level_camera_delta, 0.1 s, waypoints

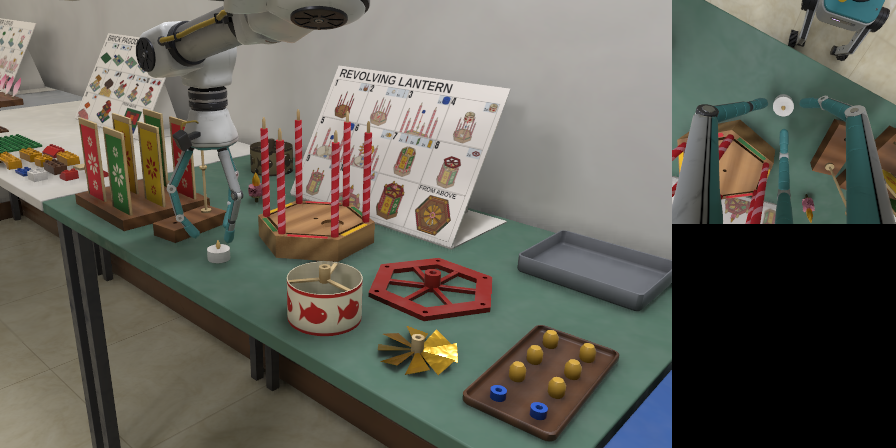R -194 395 987, 0 100 0, -65 0 76, 56, tips 0 -35 200, 30 17 200, -30 17 200. Base. Camera 448, 0 36 93, 100 -1 0

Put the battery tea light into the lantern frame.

R500532500500499500480t500507499i493495499m508495499 B499499500
